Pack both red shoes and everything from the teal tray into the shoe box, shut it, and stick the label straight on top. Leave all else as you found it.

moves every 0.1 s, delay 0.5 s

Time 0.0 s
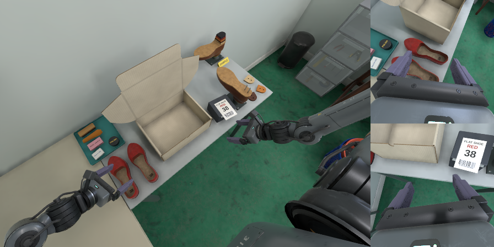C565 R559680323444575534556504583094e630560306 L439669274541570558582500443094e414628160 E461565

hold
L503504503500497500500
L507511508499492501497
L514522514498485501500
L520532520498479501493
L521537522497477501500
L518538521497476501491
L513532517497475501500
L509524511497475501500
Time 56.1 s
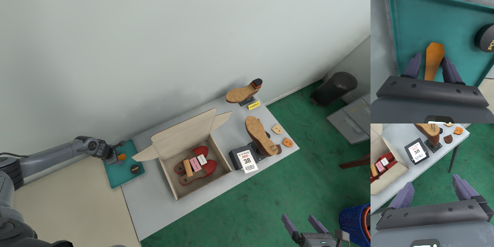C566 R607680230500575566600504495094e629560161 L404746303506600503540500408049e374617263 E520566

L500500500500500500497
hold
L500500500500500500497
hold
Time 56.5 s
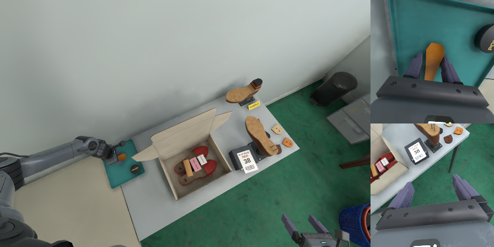C566 R608680230500575566600504495094e629560161 L404746303507600503540500408043e374617263 E520566

L500500500500500500497
hold
hold
hold
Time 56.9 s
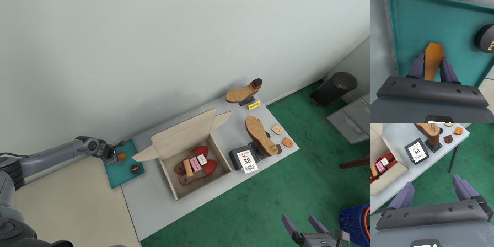C566 R608680230500575566600504495094e629560161 L404746303507600503540500408038e374617263 E520566

L500491500
L501481498
L505472490500495500500
L512468477501489499500
L520473464501484498500
L527481457502480496500
L532483457503479496500
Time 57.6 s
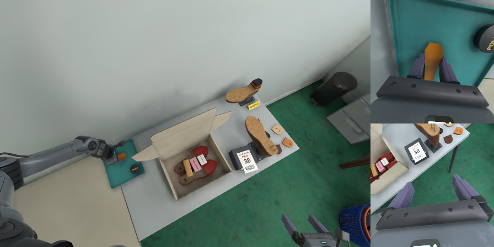C566 R608680230500575566600504495094e629560161 L404743303506600503540500408037e371614263 E520566

L533480459503479496500
L536478464504480496500
L538478468504480497500
L543479473503479498500
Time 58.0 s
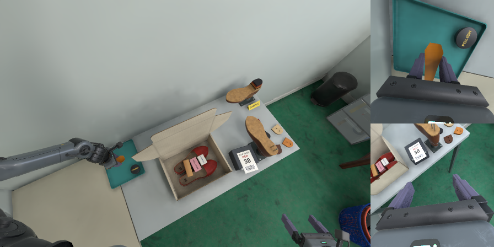C566 R607680230500575566600504495094e629560161 L410731292508600506557500418037e363604258 E520566

L547480478502479498500
L550483484501479499500
L552487489500478500500
L554490495500478500500e536554471
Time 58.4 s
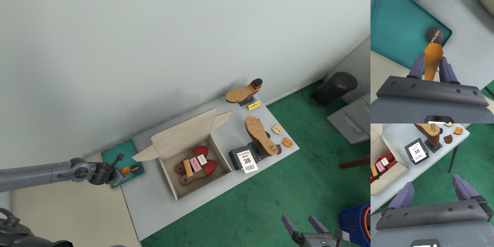C566 R607680230500575566600504495094e629560161 L425722274510598514580500440037e360602253 E520566

L554492500499478501500e547558460
L553496505497477501500
L554499511496477500500
L550503518496478499500
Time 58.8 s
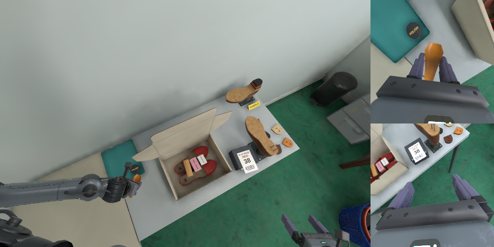C566 R607680230500575566600504495094e629560161 L447713265506598520595500470037e367617246 E520566

L545507526495478499500
L536515535495479498500
L527522536495483498500
L514522526497489499500
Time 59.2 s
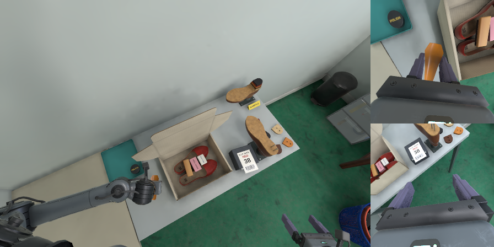C566 R608680230500575566600504495094e629559161 L470710266499598518600500505037e392641228 E520566

L506518514499495499500
L500510505
L499503501
L500500500
